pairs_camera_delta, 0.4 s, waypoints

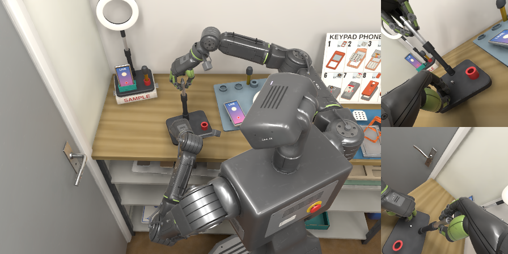R -26 -154 1321, 5 61 79, -100 7 1, 8, tips 15 36 123, 23 58 125, 6 60 125, -10 40 61, -21 40 55. L -26 33 1404, -5 38 93, 32 88 -34, 1, tips 15 -40 123, 24 -56 125, 6 -56 125, -10 -40 66, -22 -39 60. Base. Camera 1148, -5 -62 -78

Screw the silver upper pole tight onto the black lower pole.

R: position x=-2 y=+0 z=+0 rotation rx=+1.9 ry=+25.4 rz=+32.9 grip=-8 thumb thumb_x=+1 thumb_y=+14 thumb_z=-5 index index_x=-1 index_y=-7 index_z=-3 middle middle_x=-1 middle_y=-9 middle_z=-3 ring ring_x=+0 ring_y=+0 ring_z=-4 little little_x=+0 little_y=+1 little_z=-3 | L: position x=+0 y=+11 z=+12 rotation rx=-1.2 ry=+0.0 rz=-0.1 grip=+24 thumb thumb_x=-1 thumb_y=+24 thumb_z=+4 index index_x=+0 index_y=+0 index_z=+0 middle middle_x=+0 middle_y=+0 middle_z=+0 ring ring_x=+0 ring_y=+0 ring_z=+0 little little_x=+0 little_y=+0 little_z=+0 | base forward=+0 left=+0 turn_left=+0.0
